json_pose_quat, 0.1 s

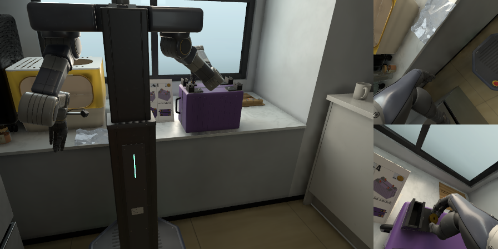R 597 -456 962, 1 3 -100, 94 -33 0, 19, tips 14 30 124, 24 64 125, 6 63 124, -10 40 62, -21 40 56. L 128 305 812, -44 26 -86, -90 -4 44, 96, tips 15 12 123, 21 -106 124, 4 -106 125, -13 -107 122, -28 -104 102. Base. Camera -968 47 1392, 87 -26 -41, -27 -96 3
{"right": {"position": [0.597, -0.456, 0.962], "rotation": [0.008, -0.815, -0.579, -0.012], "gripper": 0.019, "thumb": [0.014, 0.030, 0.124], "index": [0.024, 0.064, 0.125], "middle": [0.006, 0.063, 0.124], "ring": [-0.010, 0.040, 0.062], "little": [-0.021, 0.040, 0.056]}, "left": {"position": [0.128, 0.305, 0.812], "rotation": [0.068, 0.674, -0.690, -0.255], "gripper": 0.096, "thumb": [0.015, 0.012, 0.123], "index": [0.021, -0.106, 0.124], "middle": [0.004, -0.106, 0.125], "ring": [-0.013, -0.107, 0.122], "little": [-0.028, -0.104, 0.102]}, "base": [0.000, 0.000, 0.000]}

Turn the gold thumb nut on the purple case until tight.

{"right": {"position": [0.598, -0.455, 0.962], "rotation": [0.006, -0.898, -0.440, -0.013], "gripper": 0.004, "thumb": [0.017, 0.051, 0.117], "index": [0.022, 0.053, 0.122], "middle": [0.006, 0.054, 0.120], "ring": [-0.010, 0.040, 0.059], "little": [-0.020, 0.040, 0.054]}, "left": {"rotation": [0.069, 0.674, -0.690, -0.255]}}
